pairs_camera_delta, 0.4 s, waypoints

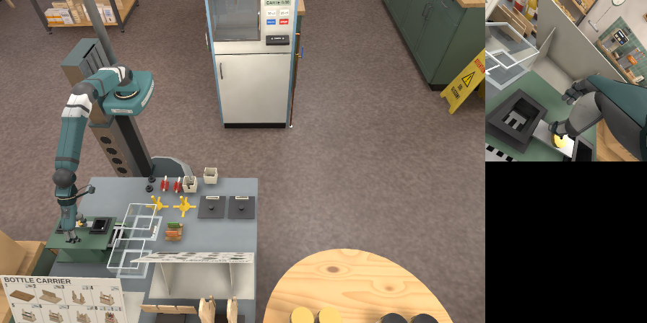R -647 281 1280, 5 64 77, -8 77 -64, 52, tips 19 13 124, 23 81 126, 6 80 125. Base. Camera 2067, -5 -64 -76

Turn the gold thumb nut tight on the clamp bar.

position x=-28 y=+1 z=+0 rotation rx=+0.1 ry=-0.2 rz=+0.8 grip=-2 thumb thumb_x=-4 thumb_y=+2 thumb_z=+0 index index_x=+1 index_y=+1 index_z=+0 middle middle_x=+0 middle_y=+1 middle_z=+0 | base forward=+0 left=+0 turn_left=+0.0
